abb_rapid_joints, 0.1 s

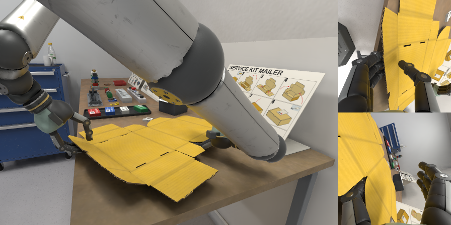R joints 53 23 -90 18 11 93 75, 634 -175 87, 3 100 -3, 20 2 98, 107, tips 0 -64 145, 23 61 147, 0 61 147, -23 61 147. L joints 92 -13 -137 128 -77 -52 50, 363 37 51, 55 -9 -83, 82 -14 56, 26, tips 0 18 147, 23 -23 147, 0 -26 147, -23 -19 147. Torso joints 785. Base. Camera 148 -485 310, 73 62 -31, 65 -76 3
T_ROB_R: MoveAbsJ [52.5,23.0,-89.7,17.7,11.4,92.9,75.4], vmax, fine, tool0;
T_ROB_R: g_MoveTo 106.7;
T_ROB_R: Set_thumb [0.0,-63.6,144.6];
T_ROB_R: Set_index [23.0,61.2,146.7];
T_ROB_R: Set_middle [0.0,60.7,147.0];
T_ROB_R: Set_ring [-23.0,61.2,147.1];
T_ROB_L: MoveAbsJ [92.1,-13.2,-137.0,128.3,-77.0,-51.9,50.1], vmax, fine, tool0;
T_ROB_L: g_MoveTo 26.3;
T_ROB_L: Set_thumb [0.0,17.8,146.8];
T_ROB_L: Set_index [23.0,-22.7,146.7];
T_ROB_L: Set_middle [0.0,-26.2,147.3];
T_ROB_L: Set_ring [-23.0,-19.5,147.5];
Set_torso [784.7];
Set_base [0.0,0.0,0.0];

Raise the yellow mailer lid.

T_ROB_R: MoveAbsJ [52.5,23.0,-89.7,17.7,11.4,92.8,75.4], vmax, fine, tool0;
T_ROB_R: g_MoveTo 105.8;
T_ROB_R: Set_thumb [0.0,-62.6,145.1];
T_ROB_R: Set_index [23.0,61.5,146.7];
T_ROB_R: Set_middle [0.0,60.4,146.9];
T_ROB_R: Set_ring [-23.0,61.4,147.1];
T_ROB_L: g_MoveTo 35.6;
T_ROB_L: Set_thumb [0.0,24.1,144.9];
T_ROB_L: Set_index [23.0,-26.9,146.6];
T_ROB_L: Set_middle [0.0,-28.7,146.8];
T_ROB_L: Set_ring [-23.0,-22.3,146.8];
Set_base [-0.1,-0.1,0.0];
